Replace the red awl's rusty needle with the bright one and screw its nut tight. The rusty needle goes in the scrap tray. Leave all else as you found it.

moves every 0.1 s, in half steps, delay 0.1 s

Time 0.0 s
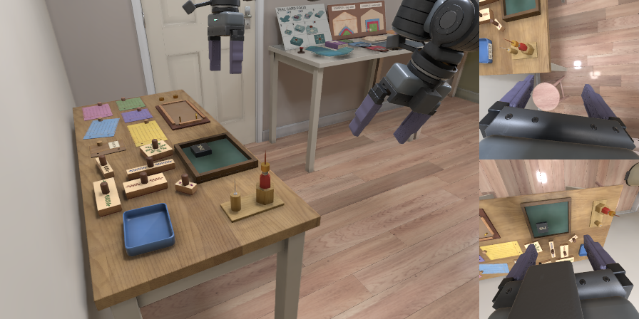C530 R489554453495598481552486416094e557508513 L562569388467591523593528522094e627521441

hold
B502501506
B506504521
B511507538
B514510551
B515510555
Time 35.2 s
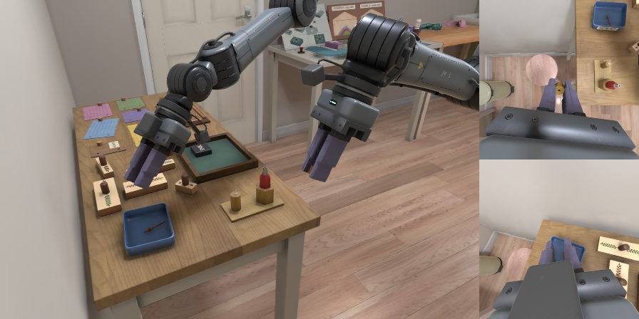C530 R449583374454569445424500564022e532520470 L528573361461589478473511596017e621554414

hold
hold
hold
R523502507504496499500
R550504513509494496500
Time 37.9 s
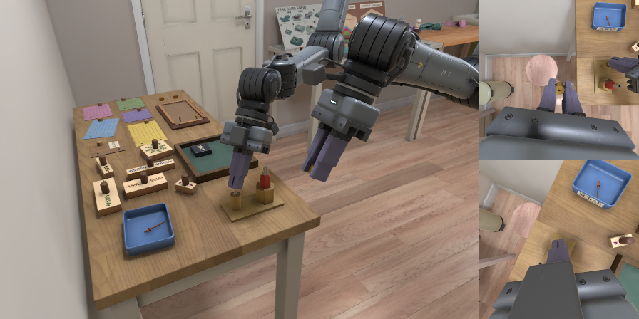C530 R494599390474586455413500549001e559551490 L528573361460589478473511596017e621554415

R500486500
R500478500
R500472500
R502456500
R505444503
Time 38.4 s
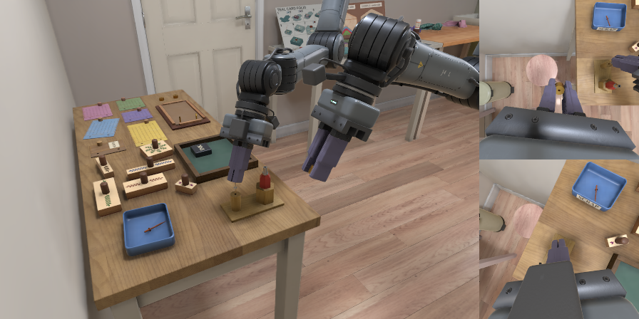C530 R495594390474586455413500549001e559551490 L528573361460589478473511596017e621554415

R520436510
R539440518
R557462528
R565488532
R552508525
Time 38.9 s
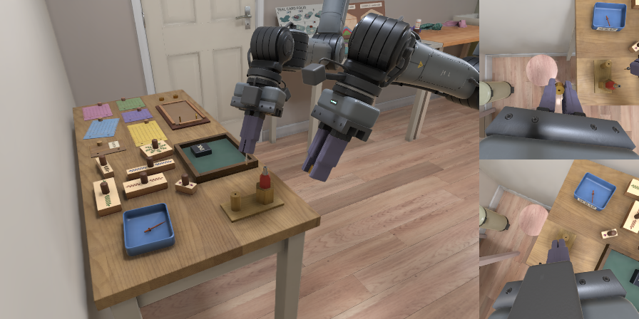C530 R503579394474586455413500549001e562554495 L528573361460589478473511596017e621554415

R531518517
R513516507
R504510501
hold
R498500500
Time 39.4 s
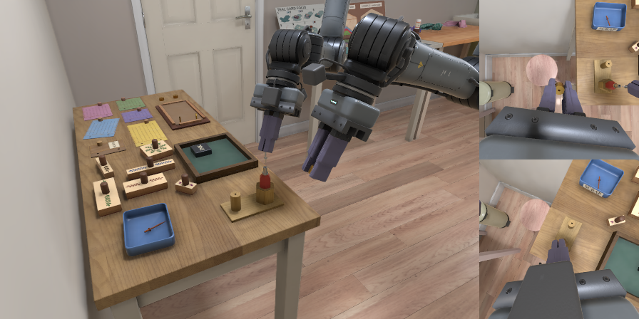C530 R511582398474586455413500549001e565557501 L528573361460589478473511596017e621554415

hold
hold
hold
R500504500
R500508500
R500510500
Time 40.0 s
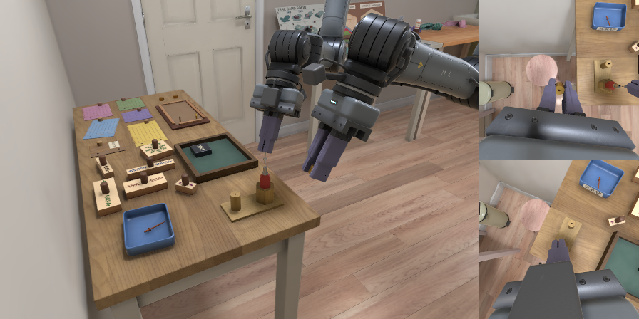C530 R511582398474586455413500549001e565557501 L528573361460589478473511596017e621554415

R500508500
R500506500
R500506500
R500506500
R500508500
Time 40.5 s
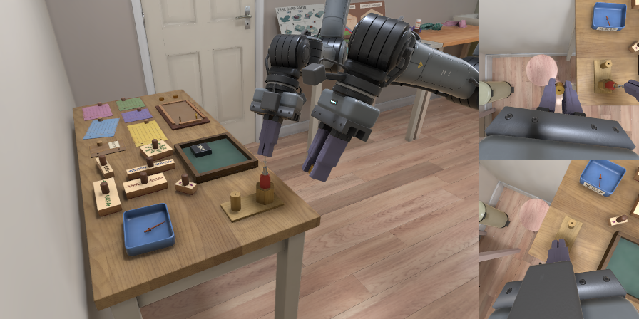C530 R510584398474586455413500549001e565557501 L528573361460589478473511596017e621554415

R500510500
R500510500
R500508500
hold
hold
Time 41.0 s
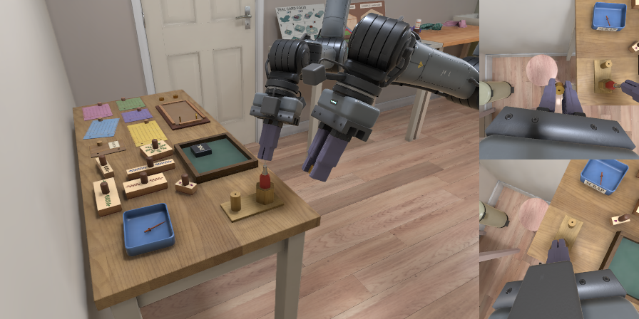C530 R510587398474586455413500549001e566557502 L528573361460589478473511596017e621554415

R500500500500500500521
hold
hold
hold
hold
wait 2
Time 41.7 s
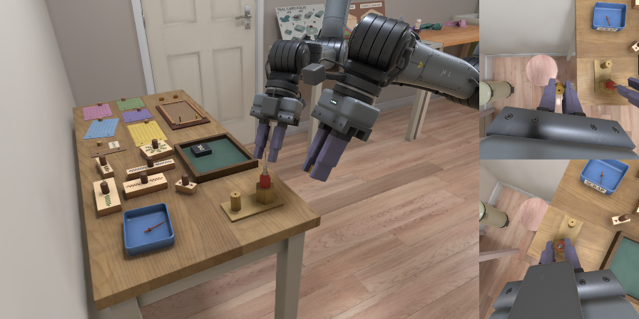C530 R510587398474586455413500549022e566557502 L528573361460589478473511596017e621554415

R505488507
R509470516
R509456526
R505448534 L500500502
R483460541502504500500 L492500517503500495500
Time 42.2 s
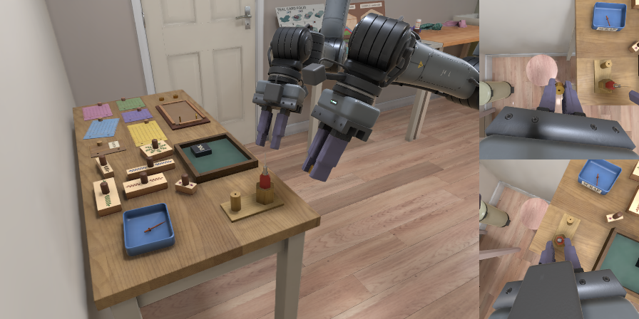C530 R512580403474586455413500549022e566558504 L528573361460589478473511596017e621554415

R452482545504506501500 L482502537506500489500
R431496547504506501500 L471504559510500482500
R424502549504506501500 L465504579514500474500
R422504551504508501500 L461504588516500471500
R422504549504508501500 L458504593516500471500
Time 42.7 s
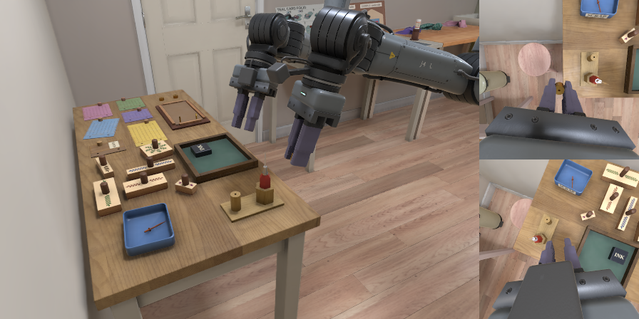C530 R497576416471587459416498554022e565558506 L521574376475596486474507596017e615550409

R436504542504506501500 L458506593516500471500
R453504529502504500500 L461510590516500473500
R472502517 L472518568512502480500
L484528538508502489500
R502500500500502500500 L495524515
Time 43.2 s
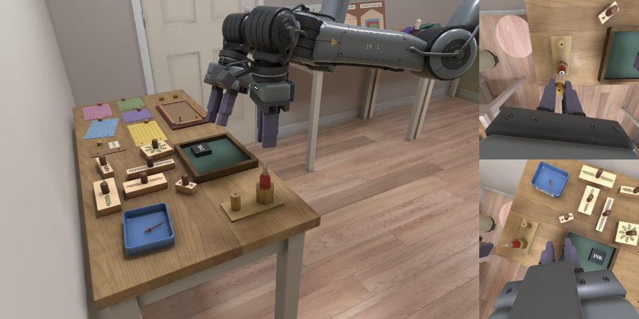C530 R483577424470587462418496557022e563557504 L511578398499600499476501597017e597538414

L499510504
L500502500500500500500
hold
hold
L500502500
L498506500
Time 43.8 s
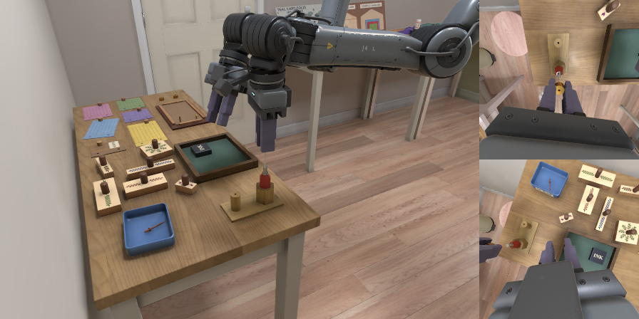C530 R484577424469587462418496558022e562557505 L511580399500600500476500597017e596537416

L498510500
L500510500
L500510500
L500510500
L500510500
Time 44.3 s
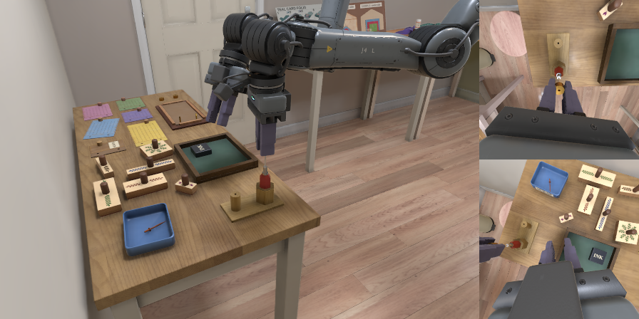C530 R484577424469587462418496558022e562557505 L511582399500600500476500597017e596537417

L500510498
L500510500
L500510500
L500510500
L500510500
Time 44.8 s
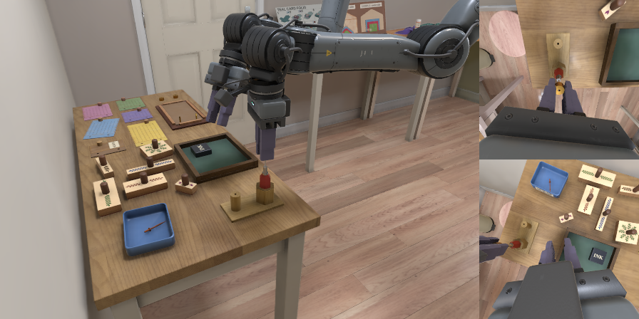C530 R484577424469587462418496558022e562557505 L511585399500600500476500597017e596538418

L500510500
L500510500
L500510500
L500510500
L500510500
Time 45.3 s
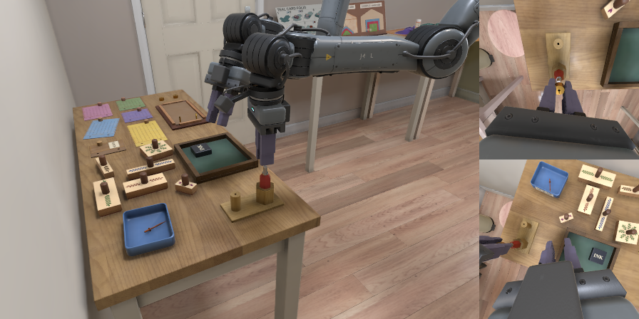C530 R484577424469587462418496558022e562557505 L511588399500600500476500597017e596538419

L500510500
L500510500
L500510500
L500508500
L500504500
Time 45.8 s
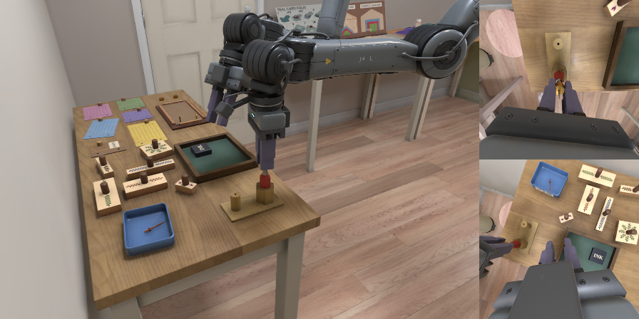C530 R484577424469587462418496558022e562557505 L511591399500600500476500597017e596538420

hold
L500500500
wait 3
L500502500
hold
L500502500
L500502500
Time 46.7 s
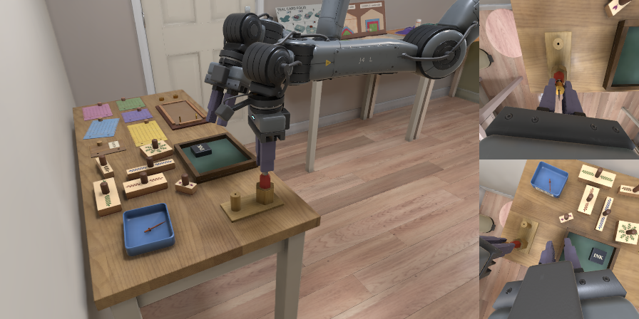C530 R484577424469587462418496558022e562557505 L511592399500600500476500597017e596538420

L500504500
L500504500
hold
L500502500
hold
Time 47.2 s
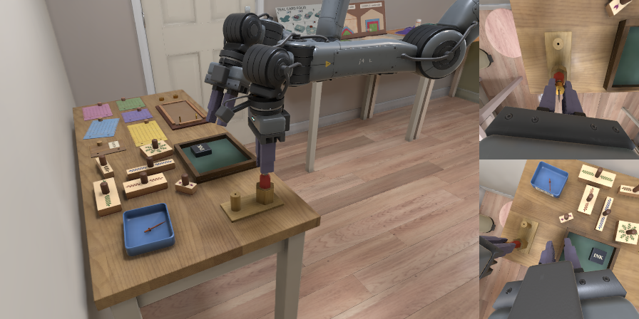C530 R484577424469587462418496558022e562557505 L511593399500600500476500597017e596538420

hold
hold
hold
L500500500500506500500
L500500500500544500500
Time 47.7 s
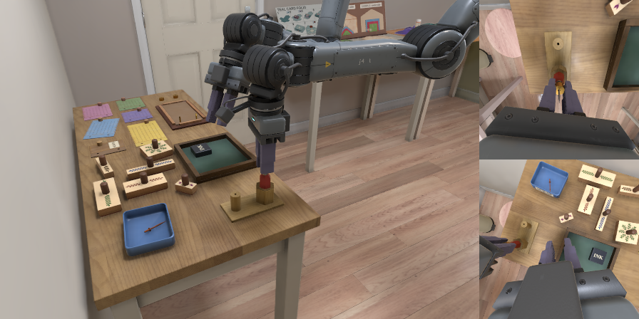C530 R484577424469587462418496558022e562557505 L511593399500600500476500597017e596538420

L500500500500586500500
L500502500500604500500
L500502500500606500500
L500500500500606500500
L500498500500606500500
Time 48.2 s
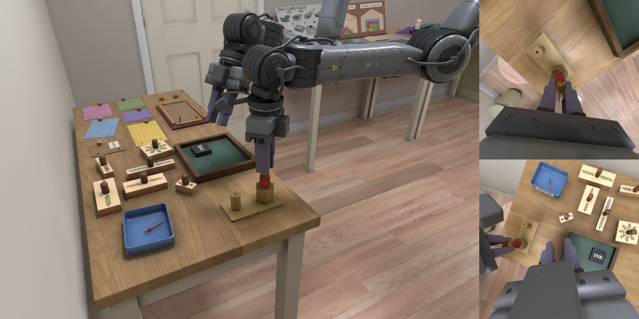C530 R484577424469587462418496558022e562557505 L511593399500600500548500588017e598540419

L500498500502606500500
L500500498502606500500
L500500500500606500500
L500500500500606500500
L500500500500606500500e492490488
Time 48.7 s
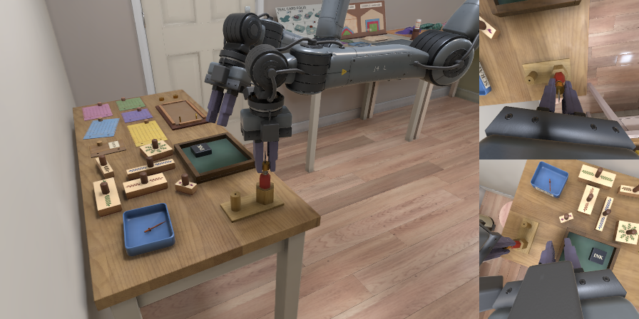C530 R484577424469587462418496558022e562557505 L511593399500600500600500504017e599541418

L500500500500606500500
L500500498500606500500
L500500500500606500500
L500500500500606500500
L500500500500606500500
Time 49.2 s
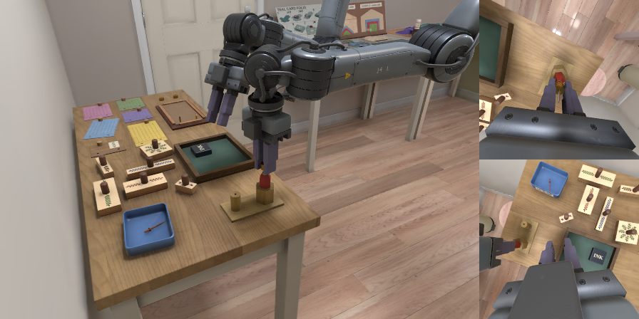C530 R484577424469587462418496558022e562557505 L511593399500600500556500417017e597538415

L500500500500606500500e481472474
L500500500500606500500
L498500500500604500500
L498500500500606500500
L500500500500606500500
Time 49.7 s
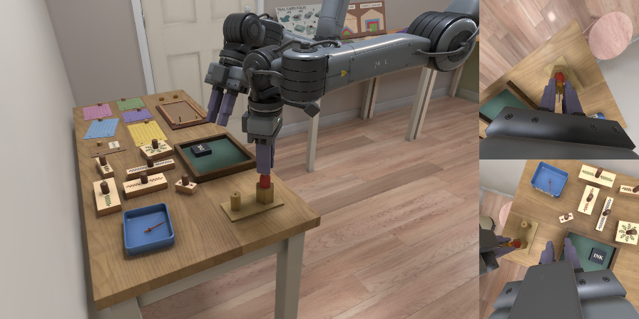C530 R484577424469587462418496558022e562557505 L511593399500600500459500409017e592530409

L500500500500606502500
L500500500500606502500
L500500498500606500500
L498500498500606500500
L498500500498606500500
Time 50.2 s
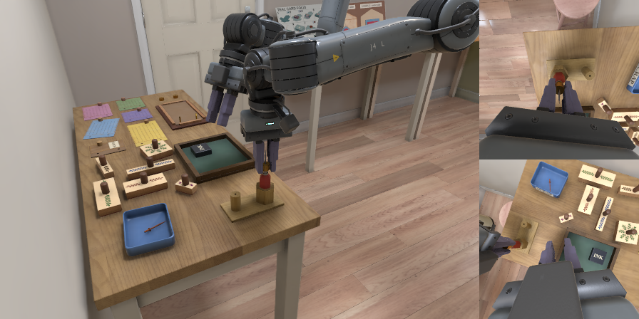C530 R484577424469587462418496558022e562557505 L511593399500600500401500488017e587521402

L500500500498606502500
L500500500500606502500
L498500500500606500500
L498500500500606500500
L500500500500608500500
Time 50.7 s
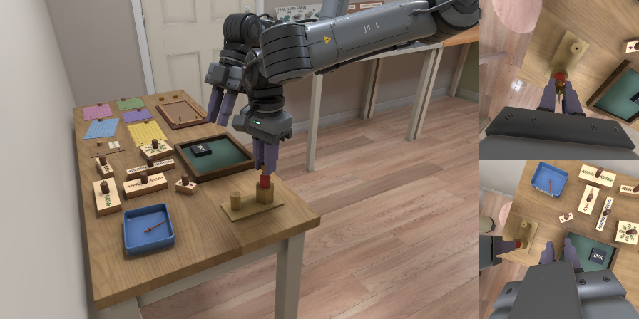C530 R484577424469587462418496558022e562557505 L511593399500600500438500578017e585515400

L500500500500606500500
L500500500500606500500e498494498
L500500500500608502500
L500500500500608502500
L500500500500600500511
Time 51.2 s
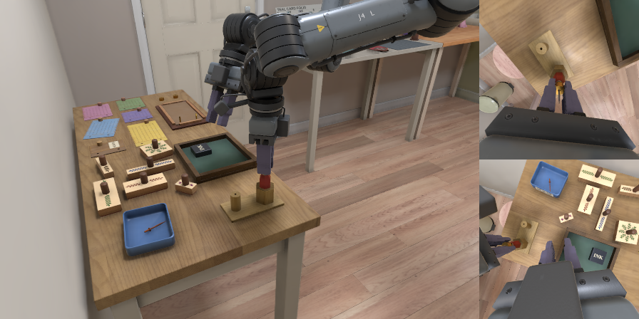C530 R484577424469587462418496558022e562558505 L511593399500600500535500594017e584512399

L500500500500560500500
L500500500500520500500
hold
hold
hold
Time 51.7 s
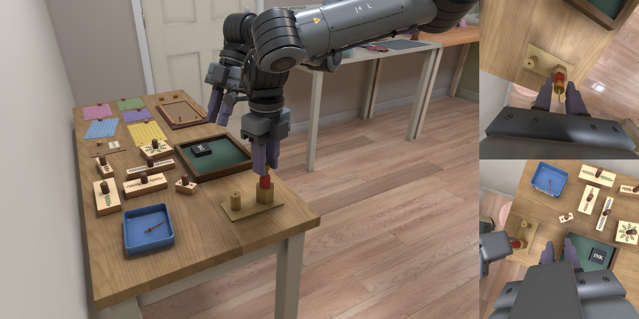C530 R484577424469587462418496558022e562557505 L511593399500600500574500567028e583510399

L500500500500492500500
L500500500500454500500
L500500500500414500500
L500500500500398500500
L500500500500394500500
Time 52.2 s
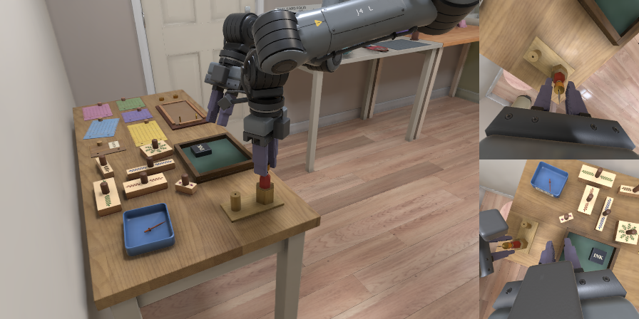C530 R484577424469587462418496558022e562557505 L511593399500600500547500588028e583511399

L500500500500392500500
L500500500500392500500
L500500500500394500500e507520508
L500500500500394498500
L500500502500394500500
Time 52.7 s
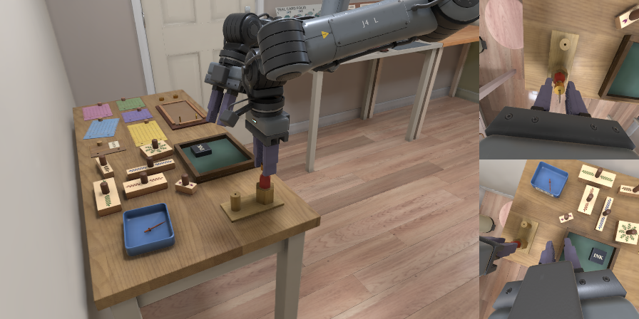C530 R484577424469587462418496558022e562557505 L511593399500600500449499586028e585515399

L498500500498394500500
L500502498498394500500
L500502500500394500500
L500500500500392500500e511526515
L500500500500392500500
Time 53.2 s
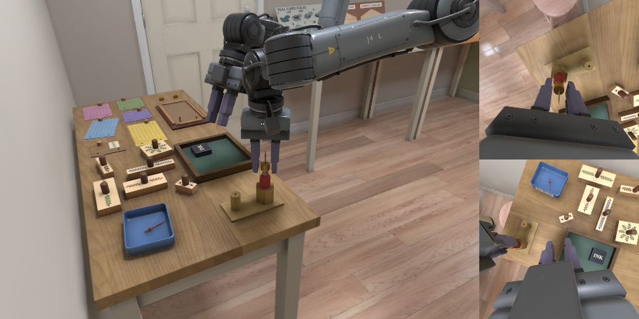C530 R484577424469587462418496558022e562557505 L511594399500600500400500502028e587520401

L500500502500394500500
L500500500500394500500
L500500500500394500500
L502502500500394500500
L500500500500394500500
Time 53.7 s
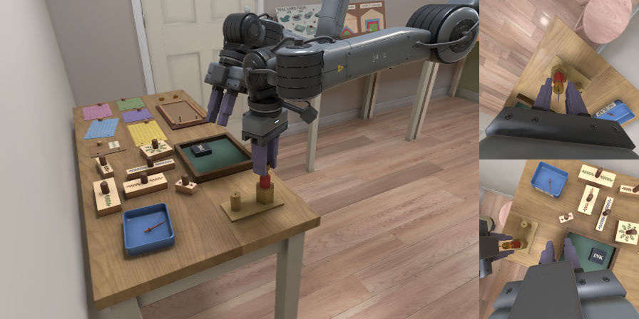C530 R484577424469587462418496558022e562557505 L511593399500600500446500416028e590528407

L500500500500394500500
L500500500498394500500
L500500500498394500500
L500500502500396500500
L500500500500396500500
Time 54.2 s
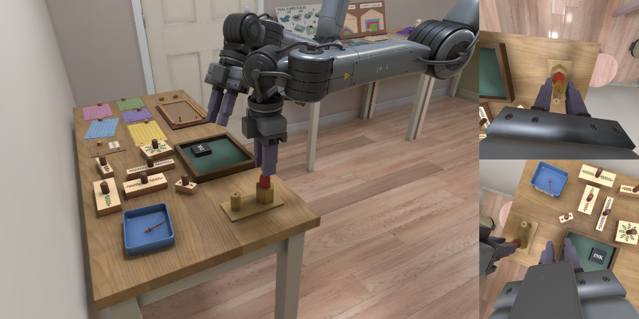C530 R484577424469587462418496558022e562557505 L511593399501600500545500411028e596536414

L498500500500394502500
L500500500498394502500
L500500500498394500500
L500502500500394500500
L498500500500394500500
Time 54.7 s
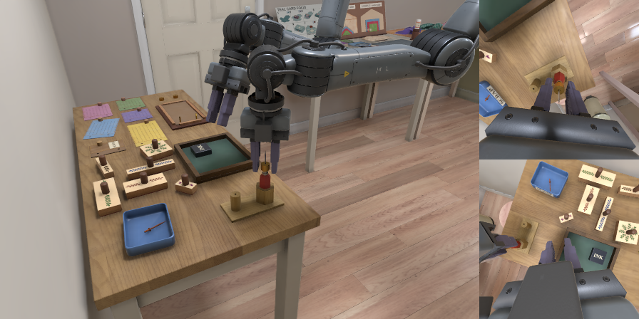C530 R484577424469587462418496558022e562557505 L511593399500600500600500491028e599540418

L500500500500394500500
L500500500500394500500
L500500500500394500500
L500500500498394500500
L500500500498394500472e494496501
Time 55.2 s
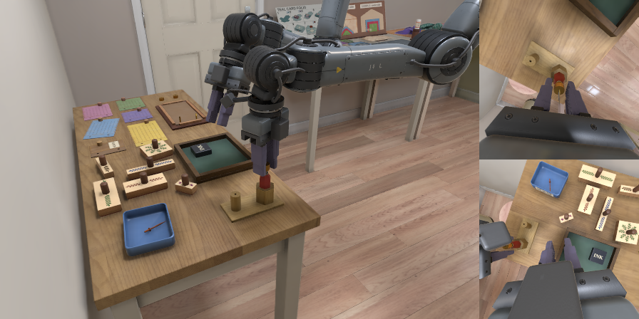C530 R484577424469587462418496558022e562557505 L511594399500600501559499580028e599540419

L500500498500394500500
L500500498500402500500
L498498500500440500500
L500500502500480500500
hold
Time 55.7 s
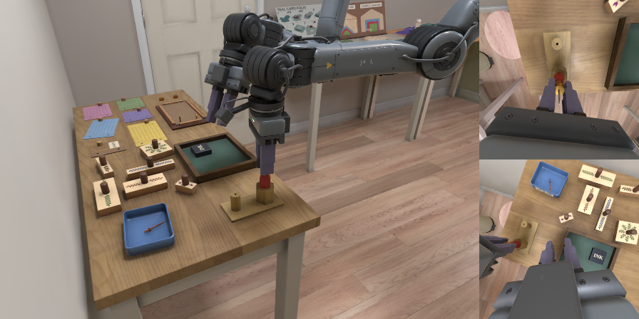C530 R484577424469587462418496558022e562557505 L511593399500600501476499597018e596538420

hold
hold
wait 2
L500500500500546500500
L500500500500592500500
L500500500500606500500
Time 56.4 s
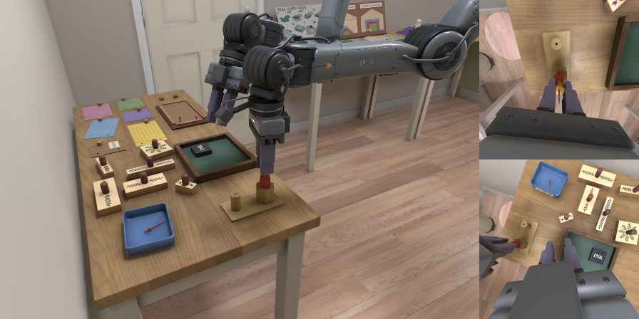C530 R484577424469587462418496558022e562557505 L511593399500600500489500599017e597539420

L500500500500606500500
L500500500500606500500
L500500498500606500500
L500500498500606500500
L500500498500606500500
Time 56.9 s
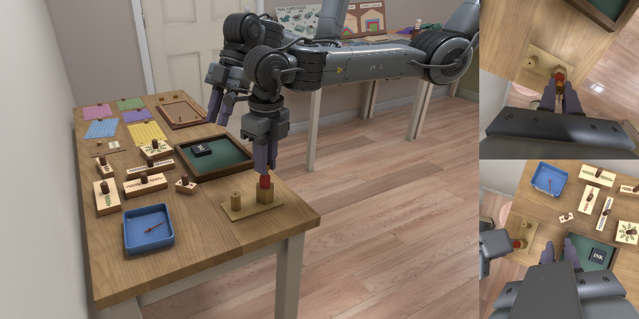C530 R484577424469587462418496558022e562557505 L511593399500600500579500561017e599541419

L500500498498606500500
L500500498498606500500
L500500498500606500500e490490488
L498500498500606500500
L498500500500606500500
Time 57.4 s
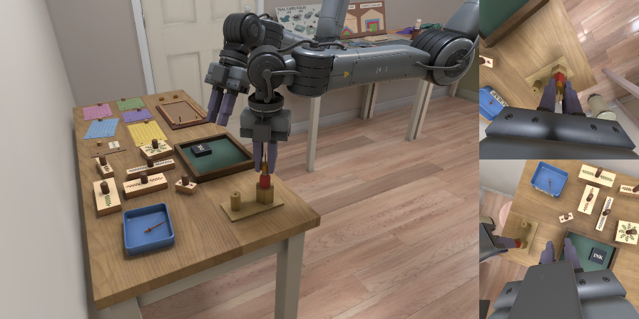C530 R484577424469587462418496558022e562558505 L511594399500600500593500464017e599540417

L500500500500604500500
L500500500500606500500
L498500500500606500500
L498500500500606500500e479468473
L500500500500606500500
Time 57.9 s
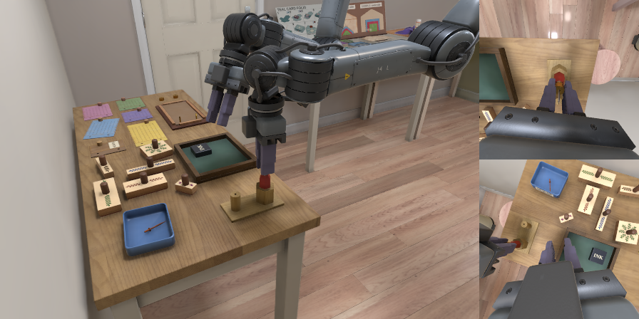C530 R484577424469587462418496558022e562558505 L511594399500600500518500402017e595535413

L500500500500606500500
L498500500498606500500
L498500500500606500500
L500500500500606500500
L500500500500606502500
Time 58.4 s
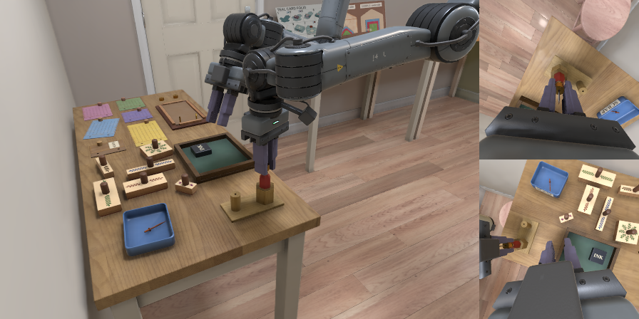C530 R484577424469587462418496558022e562557505 L511594399500600500425500433017e589526405

L500502500500606500500
L500502500500606500500
L500500500500606500500
L500502500500606502500
L500502500500606502500
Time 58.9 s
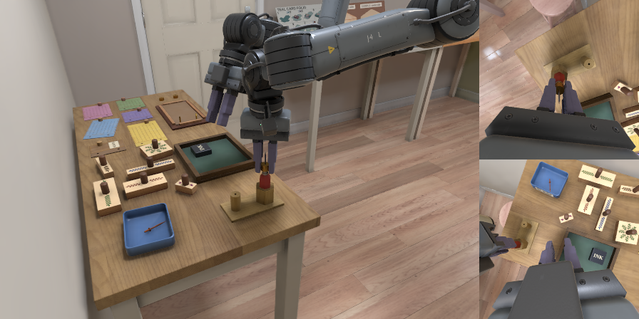C530 R484577424469587462418496558022e562557505 L511594399500600501404500529017e586518401

L500502500498606500500
L500502500498606500500
L500502500500606500500
L500502500500606500500
L500502500500606500500
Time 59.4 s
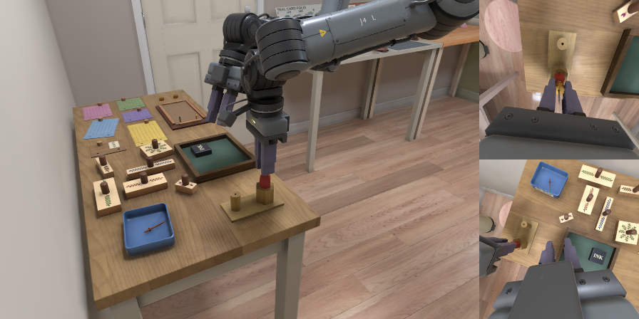C530 R484577424469587462418496558022e562557505 L511594399500600500474500597017e584513399

L500502500500606500500
L500502500500608502500
L500502500500600502511e501500496
L500502500500562500500
L500502500500522500500
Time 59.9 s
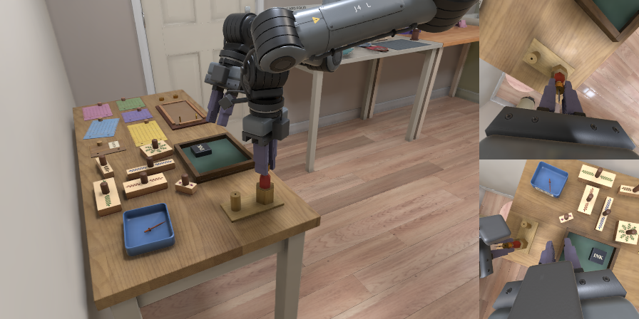C530 R484577424469587462418496558022e562557505 L511594399500600500567500574017e583510399

hold
hold
hold
L498498500500492500500
L500498500500454500500
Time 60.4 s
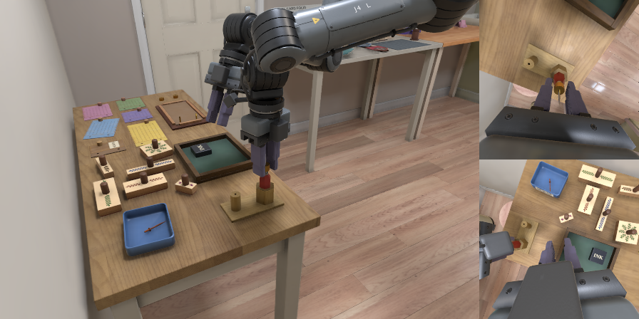C530 R484577424469587462418496558022e562557505 L511594399500600500574500567028e583510399

L500500500500412500500
L500502500500394500500
L500500500500392500500
L500500500500392500500
L500500500498392500500e507518506
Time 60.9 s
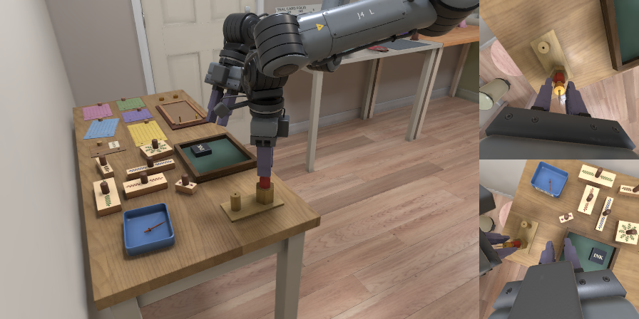C530 R484577424469587462418496558022e562557505 L511594399500600501507499600028e584512399

L500500500498392500500
L500500502500392500500
L498500500500390500500
L500500500500392500500
L500500500500392500500
